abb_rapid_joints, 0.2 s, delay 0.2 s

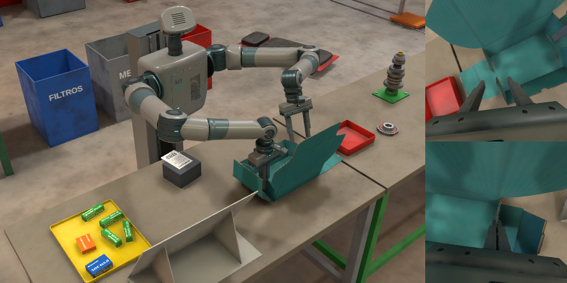R joints 103 23 -107 88 -80 78 -112, 668 -99 52, 5 0 -100, -9 -100 0, 3. L joints 96 37 -83 109 82 -92 47, 637 164 132, 29 -1 -96, -38 -92 -10, 65. Torso joints 572. Base. Camera 1547 -1243 1266, -58 57 -57, 70 71 -1
T_ROB_R: MoveAbsJ [102.9,23.0,-106.6,88.0,-80.2,77.8,-112.0], vmax, fine, tool0;
T_ROB_R: g_MoveTo 2.7;
T_ROB_L: MoveAbsJ [95.7,37.4,-82.9,109.0,81.9,-92.5,47.4], vmax, fine, tool0;
T_ROB_L: g_MoveTo 64.6;
Set_torso [572.1];
Set_base [0.0,0.0,0.0];

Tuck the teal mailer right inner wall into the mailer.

T_ROB_R: MoveAbsJ [101.3,22.7,-106.5,86.5,-78.5,78.4,-113.4], vmax, fine, tool0;
T_ROB_R: g_MoveTo 3.6;
T_ROB_L: MoveAbsJ [96.0,34.2,-84.1,99.7,91.1,-96.3,-3.5], vmax, fine, tool0;
Set_torso [573.6];
Set_base [0.2,0.1,0.0];
